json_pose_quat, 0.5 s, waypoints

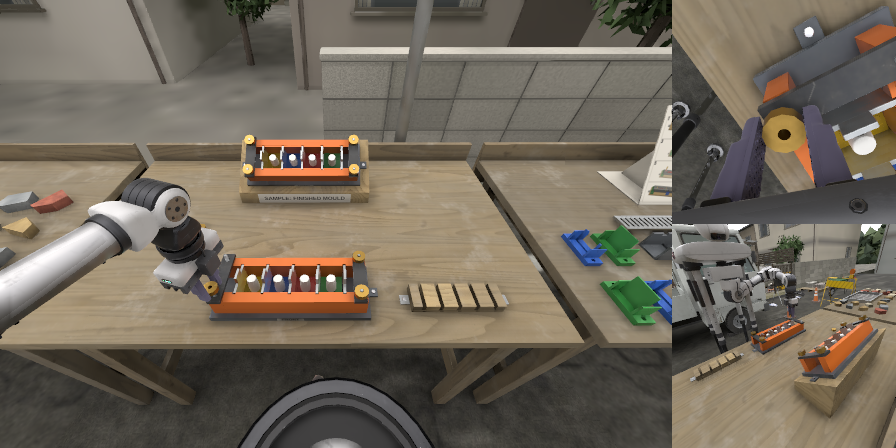R 539 258 101, -1 0 -100, 96 -26 -1, 29. Base. Head 0 45. Camera 251 0 572, 71 0 -71, 0 -100 0
{"arm": {"position": [0.539, 0.258, 0.101], "rotation": [0.003, -0.794, -0.607, 0.003], "gripper": 0.029}, "base": [0.000, 0.000, 0.000], "head": [0.000, 0.786]}

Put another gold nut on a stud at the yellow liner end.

{"arm": {"position": [0.539, 0.257, 0.090], "rotation": [0.003, -0.795, -0.606, 0.003], "gripper": 0.023}}
